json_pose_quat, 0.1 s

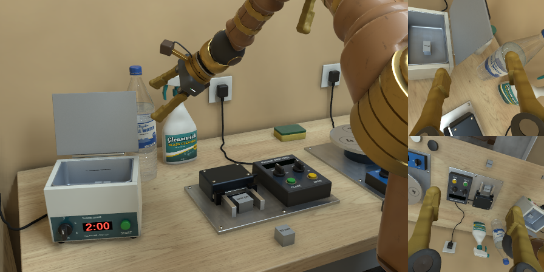R 429 45 1360, 0 0 -100, 0 100 0, 100. L 668 313 1176, 54 57 -62, 83 -23 51, 85. Camera -228 579 1483, 85 -36 -39, -39 -92 0
{"right": {"position": [0.429, 0.045, 1.360], "rotation": [0.001, 0.000, -1.000, 0.002], "gripper": 0.100}, "left": {"position": [0.668, 0.313, 1.176], "rotation": [0.026, -0.652, -0.619, -0.437], "gripper": 0.085}}

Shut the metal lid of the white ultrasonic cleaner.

{"right": {"rotation": [0.000, 0.000, -1.000, 0.001]}, "left": {"position": [0.677, 0.325, 1.180], "rotation": [0.027, -0.650, -0.613, -0.448]}}
